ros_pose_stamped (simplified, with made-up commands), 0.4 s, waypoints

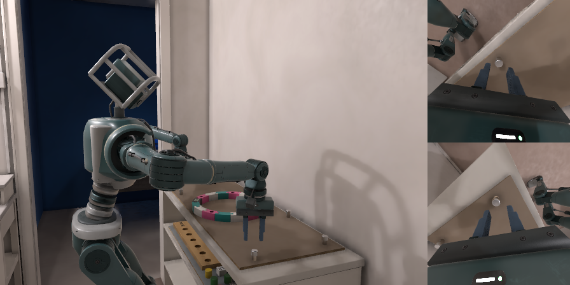R 373 -451 81, -1 1 -100, -93 38 1, 36. L 343 272 78, 0 0 -100, 79 61 0, 36. Base. Camera -95 -1328 512, 35 92 -14, 93 -36 0
right_pose: {position: {x: 0.3732, y: -0.4508, z: 0.0811}, orientation: {x: 0.557, y: -0.830, z: -0.007, w: 0.003}}
right_gripper: {position: 0.0360}
left_pose: {position: {x: 0.3433, y: 0.2718, z: 0.0775}, orientation: {x: 0.443, y: 0.896, z: 0.001, w: 0.002}}
left_gripper: {position: 0.0362}
base: {forward: 0.0000, left: 0.0000, turn_left: 0.000}

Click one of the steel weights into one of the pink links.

right_pose: {position: {x: 0.3741, y: -0.4597, z: 0.0791}, orientation: {x: 0.553, y: -0.833, z: 0.003, w: 0.000}}
left_pose: {position: {x: 0.3441, y: 0.2716, z: 0.0769}, orientation: {x: 0.444, y: 0.896, z: 0.001, w: 0.002}}
base: {forward: 0.0000, left: -0.0001, turn_left: 0.000}
